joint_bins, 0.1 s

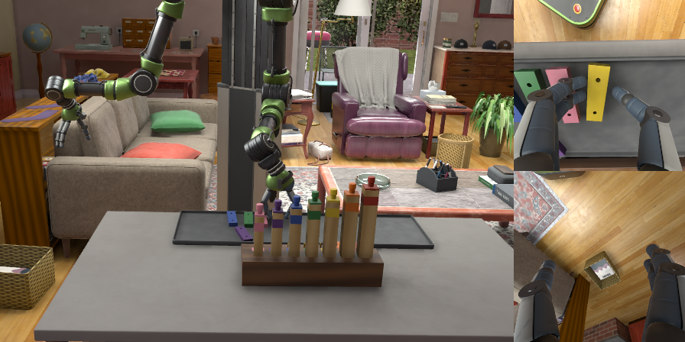R joints 55 13 78 -35 -112 -62, 275 -599 114, 0 0 -100, 100 0 0, 126, tips 0 -75 146, 12 74 147, -12 74 147. L joints 21 -17 95 -40 -84 -78, 284 374 26, 0 0 -100, -45 89 0, 37, tips 0 27 146, 12 -26 147, -12 -27 146. Torso joints 786. Base. Camera 1790 1198 722, -81 -49 -31, -53 85 3

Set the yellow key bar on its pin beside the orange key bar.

128 128 128 128 128 128 255 128 128 128 128 128 128 128 128 128 128 128 128 128 128 128 74 128 128 128 128 128 128 128 128 128 128 128 128 128
